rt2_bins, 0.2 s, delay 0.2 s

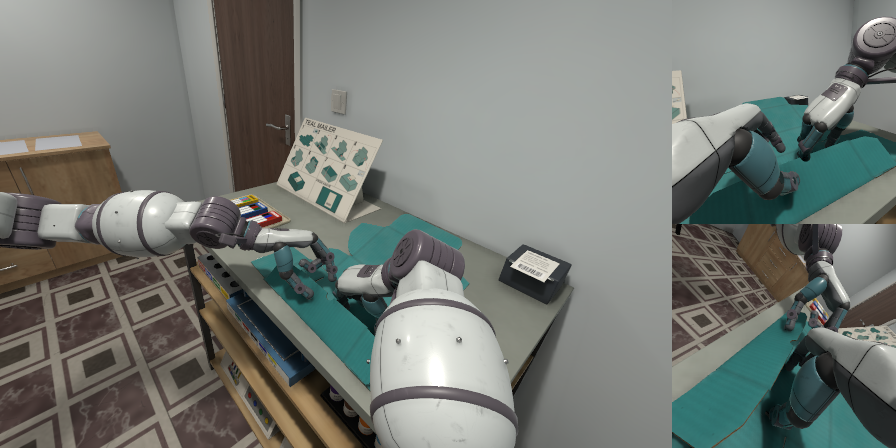R 735 -73 21, 25 5 -97, -12 99 2, 43, tips 20 16 153, 21 105 154, 8 54 93. L 701 34 60, 20 -55 -81, -93 16 -34, 24, tips 27 -28 153, 22 -91 155, 8 -54 93. Base. Camera 347 -378 509, 61 63 -48, 74 -67 5

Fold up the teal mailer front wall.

0 128 128 128 128 128 128 141 128 128 128 128 126 128 128 128 128 109 142 127 114 134 113 210 127 129 128 128 128 128 128 128 128 128 128 128
